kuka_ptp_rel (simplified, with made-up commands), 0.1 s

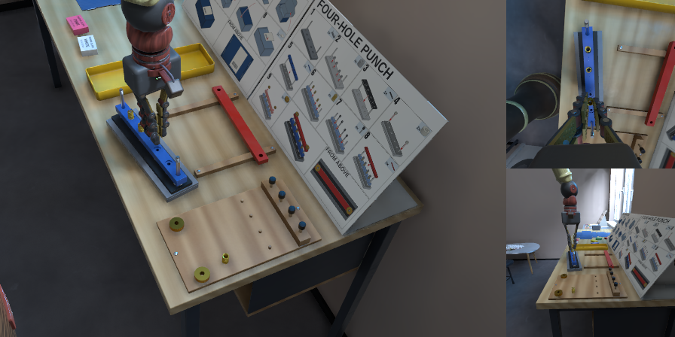R joints -30 40 39 75 -1 25 -65, 543 297 102, 0 -1 -100, 99 10 0, 9. Torso joints 404. Camera 264 -408 869, 39 52 -76, 85 -51 9

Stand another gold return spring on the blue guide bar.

PTP_REL {A1 -0.05, A2 0.29, A3 0.01, A4 -0.24, A5 0.02, A6 -0.08, A7 0.03}
GRIP(0.1)
